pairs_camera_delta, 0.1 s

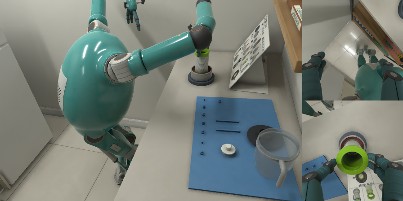R 273 -269 1288, 10 80 59, 52 -55 65, 71, tips 0 -46 145, 12 42 146, -12 42 147. L -100 -451 1424, 10 79 60, 40 52 -75, 126, tips 0 75 145, 12 -74 147, -12 -74 147. Base. Camera 767, -9 -79 -60

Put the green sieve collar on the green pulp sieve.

R: position x=+0 y=+0 z=+0 grip=+8 thumb thumb_x=+0 thumb_y=-5 thumb_z=+0 index index_x=+0 index_y=+5 index_z=+0 middle middle_x=+0 middle_y=+5 middle_z=+0 | base forward=+0 left=+0 turn_left=+0.0
